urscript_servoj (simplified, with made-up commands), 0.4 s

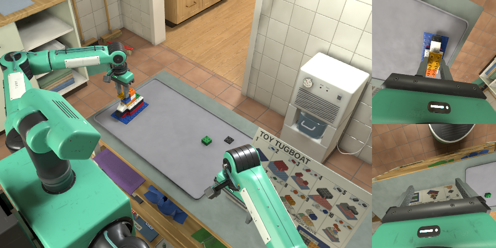R joints 100 65 -78 131 -73 103 -111, 405 -276 256, 0 0 -100, 0 100 0, 110. L joints 95 72 -97 101 92 -88 40, 548 465 129, 0 -1 -100, -20 98 -1, 31. Torso joints 602. Base. Camera -73 -566 1158, 48 50 -72, 72 -69 1
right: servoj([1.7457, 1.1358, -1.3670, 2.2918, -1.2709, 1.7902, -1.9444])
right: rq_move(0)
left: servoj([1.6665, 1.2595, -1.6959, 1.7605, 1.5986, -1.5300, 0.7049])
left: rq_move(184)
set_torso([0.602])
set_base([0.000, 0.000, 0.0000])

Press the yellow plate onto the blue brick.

right: servoj([1.7598, 1.1312, -1.3582, 2.2840, -1.2534, 1.8037, -1.9425])
left: servoj([1.7270, 1.2602, -1.7818, 1.7680, 1.6022, -1.4963, 0.7053])
left: rq_move(212)
set_torso([0.594])
